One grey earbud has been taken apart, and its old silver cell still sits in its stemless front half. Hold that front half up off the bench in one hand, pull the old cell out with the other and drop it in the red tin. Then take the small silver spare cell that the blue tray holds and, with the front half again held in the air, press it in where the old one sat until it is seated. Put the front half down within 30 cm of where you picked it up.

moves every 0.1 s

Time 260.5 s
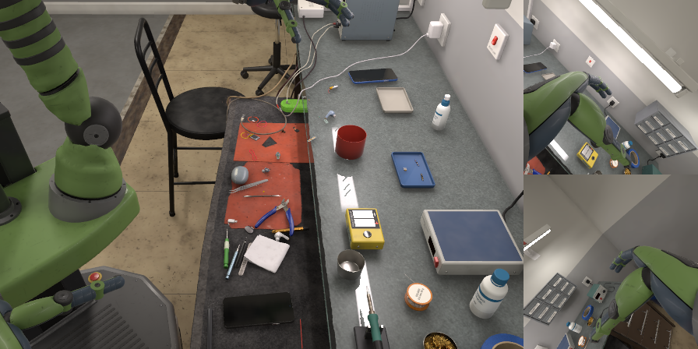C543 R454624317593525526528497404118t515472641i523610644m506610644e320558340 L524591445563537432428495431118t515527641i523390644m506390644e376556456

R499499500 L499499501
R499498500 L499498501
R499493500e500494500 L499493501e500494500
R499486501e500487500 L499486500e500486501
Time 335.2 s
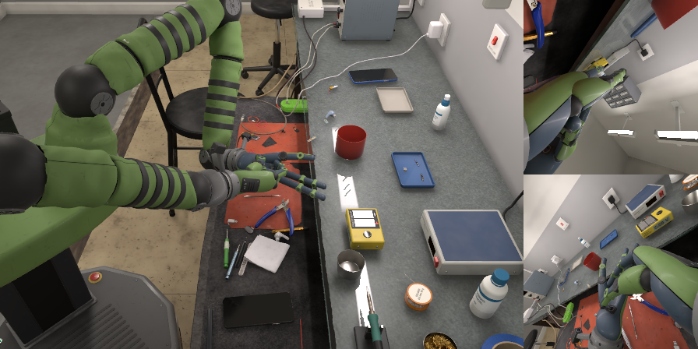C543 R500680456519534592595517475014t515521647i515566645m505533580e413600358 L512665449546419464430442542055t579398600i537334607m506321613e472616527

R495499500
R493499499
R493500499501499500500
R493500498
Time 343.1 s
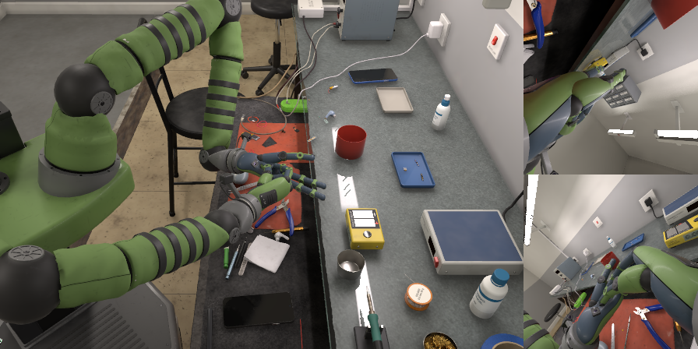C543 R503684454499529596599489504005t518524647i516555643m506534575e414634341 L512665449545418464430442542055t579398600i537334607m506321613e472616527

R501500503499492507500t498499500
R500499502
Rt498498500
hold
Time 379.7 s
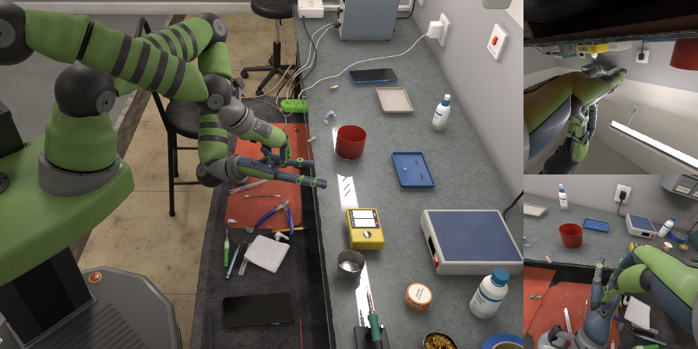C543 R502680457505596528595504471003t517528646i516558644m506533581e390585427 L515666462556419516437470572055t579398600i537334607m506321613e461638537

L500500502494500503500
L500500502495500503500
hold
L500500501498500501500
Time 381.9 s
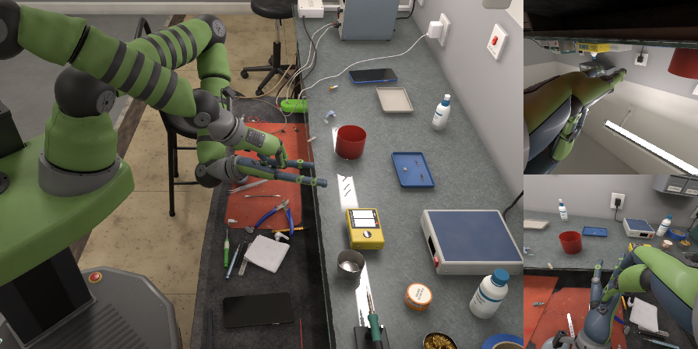C543 R501682456514592537595498468000t517529646i515556644m506533581e389581424 L516667463559422522438473573055t579398600i537334607m506321613e460639538

hold
Rt499496499m500500501
R499500499
Ri501500501
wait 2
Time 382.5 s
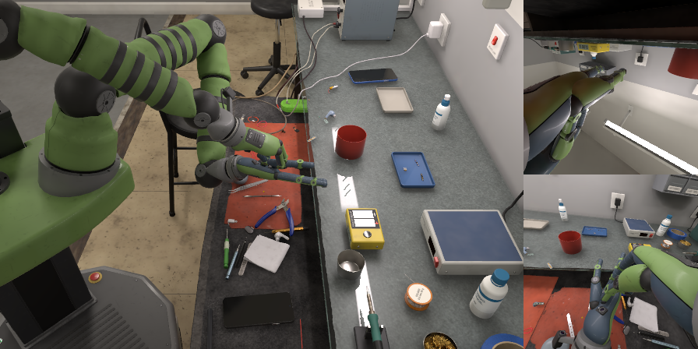C543 R501682455514592537595498468000t517529646i516556644m506533582e389581423 L516667463559422522438473573055t579398600i537334607m506321613e460639538

Ri499501500
R499500499500501501500
R500500497501502502500t498496499
R500500496501502503500i499501500
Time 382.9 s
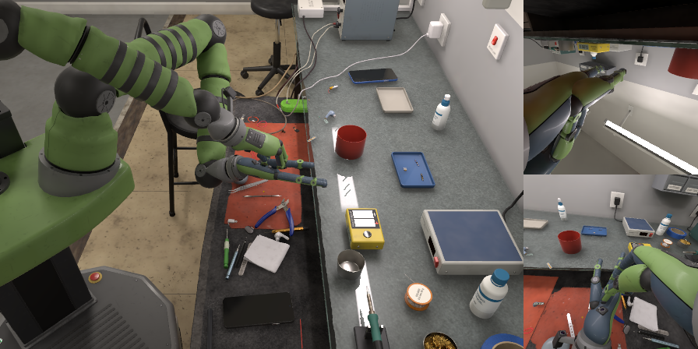C543 R501682455514592537595499468000t517529646i516556644m506533582e389581424 L516667463559422522438473573055t579398600i537334607m506321613e460639538

hold
L499498500
hold
R499500499i499502501
Rt499496500
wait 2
Ri499503501
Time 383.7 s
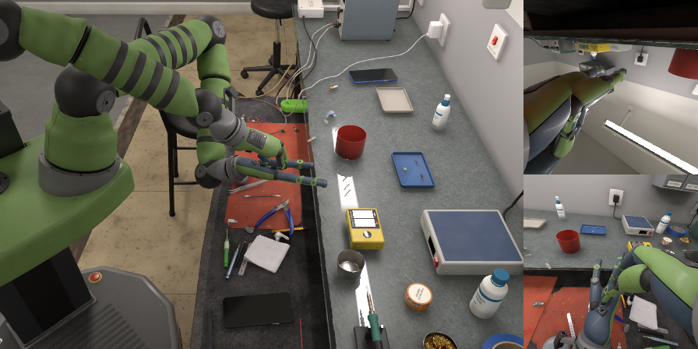C543 R501682455513592537594501467002t516527646i515555644m506533582e390581423 L515667463559422522437473573055t579398600i537334607m506321613e460639538

Rt499505499i500496500
hold
Rt499505499i500495500
R499500499t498501500i499495500
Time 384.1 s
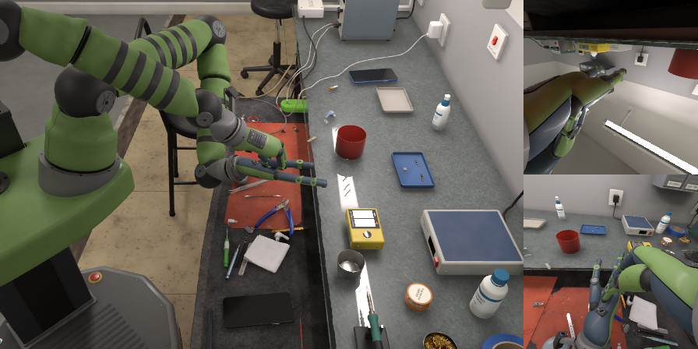C543 R501682455513592537594501467000t517532646i516552644m506534582e390581423 L515667463559422522438473573055t579398600i537334607m506321613e460639538

Rt499502500i500498499m501500499
Rm501500496
Rt499505500i500498499
Rm500500496 L500498500500500500500
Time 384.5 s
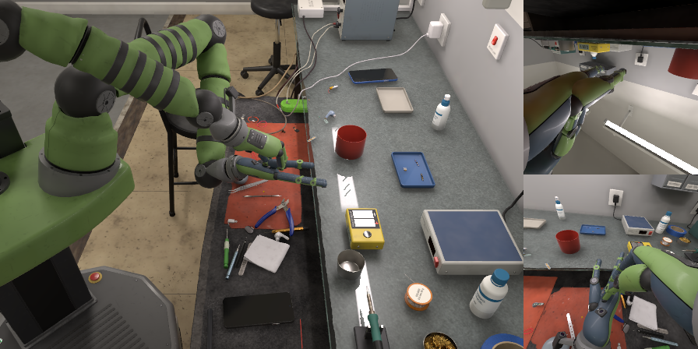C543 R501682455513592537594501467000t516532646i516551644m506534581e390581423 L515667463559422522438473573055t579398600i537334607m506321613e460639538

R499500500498500501500m500500496
R499499500496500502500t499503500
R499499501491500504500i500497499
R500498502487501506500
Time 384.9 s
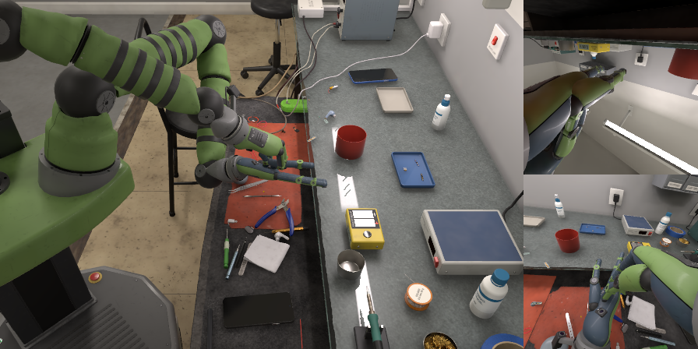C543 R501682455512593535594501467000t517533646i515551644m506534579e389582425 L515667463559422522438473573055t579398600i537334607m506321613e460639538

R500497504482501508500
R501496505478501509500m500500497
R501496506477500509500
R501497507477500509500
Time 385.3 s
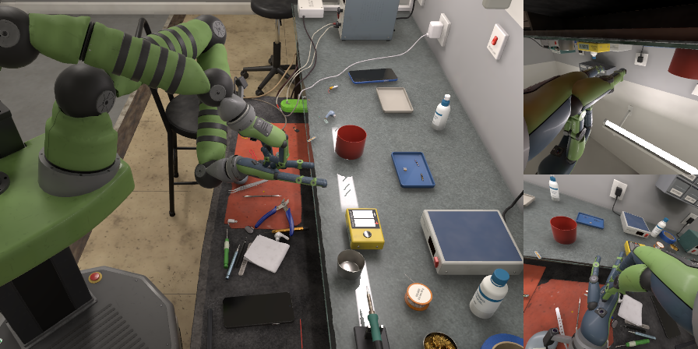C543 R502681455502599515594503466000t517533646i515551644m506534579e388592434 L515667463559423522438473573055t579398600i537334607m506321613e460639538

R501497505481500507500
hold
Rt499501500i500499500m500500498
R499499500498500501500t500499500i500501500m500499500
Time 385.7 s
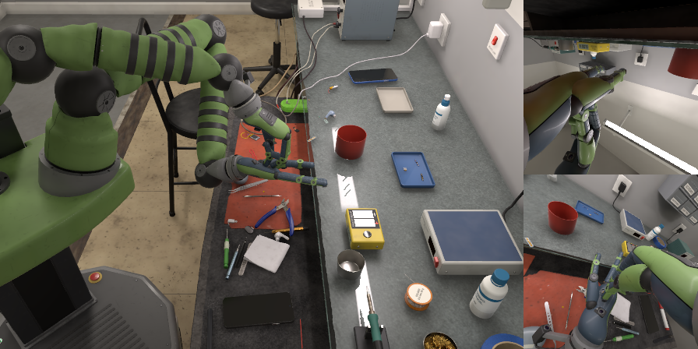C543 R502681456496600499594503465000t517533646i515550644m506534579e390600437 L516667463559422522438473573055t579398600i537334607m506321613e460639538

Rm500500499
Rt500498500i500502500m500500499
Rt499497500i500503500m500500499
Rt499496500i500504500m500500499
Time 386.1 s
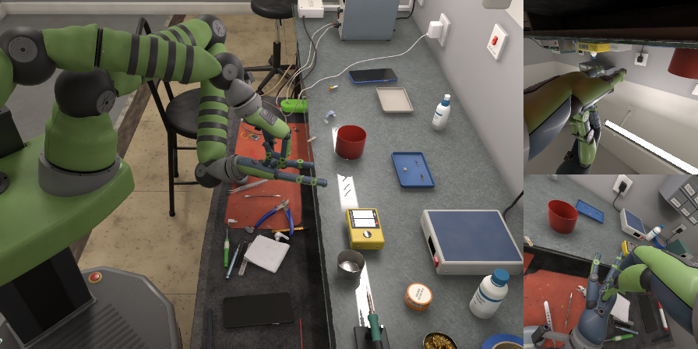C543 R502681456495600498594504465000t517532646i516551643m506534580e390601437 L516667463559422522438473573055t579398600i537334607m506321613e460639538

Rt499494500i500507500m501500500
Rt498495500i499507500m500500501
Ri499507501
Rt498497500
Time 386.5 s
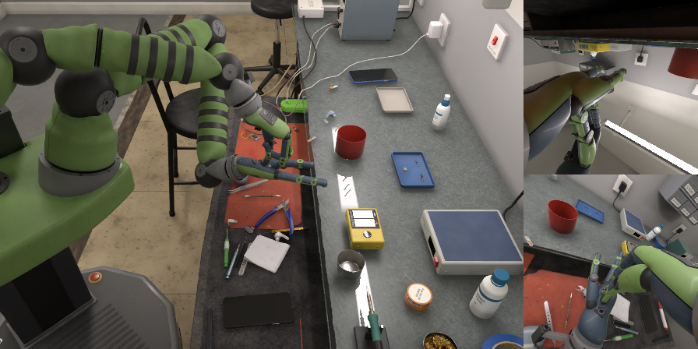C543 R502681456495600498594504465003t517528646i515559643m506533581e390601437 L516667463559422522438473573055t579398600i537334607m506321613e460639538

Rt498497500i500500501
Ri500498500
Ri500497500
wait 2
R498500499506500496500m500501501
